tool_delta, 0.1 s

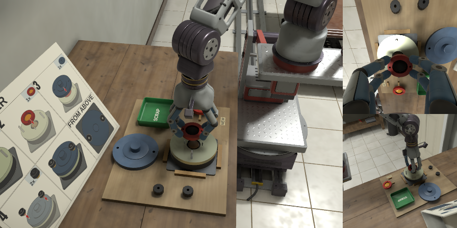R 52 616 619, 1 100 0, -99 1 17, 40, tips 19 -28 146, 18 28 146, -18 29 146, -18 -29 146. Base. Camera 720, 0 67 74, 100 0 0

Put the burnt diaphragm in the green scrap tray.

R470527494500500500485t499514496i500479494m500478494r500521494
